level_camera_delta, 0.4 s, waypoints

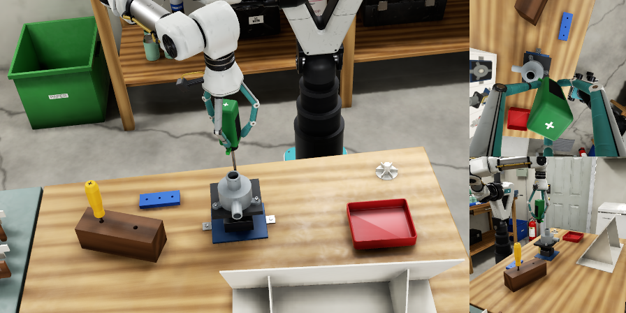R -89 963 1089, 1 100 4, 28 -4 96, 39, tips 0 -22 199, 24 15 199, -23 15 199. Camera 1198, -6 68 73, 100 8 0

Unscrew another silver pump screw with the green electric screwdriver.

R497508497494500502485t500521494i445480473m555481472
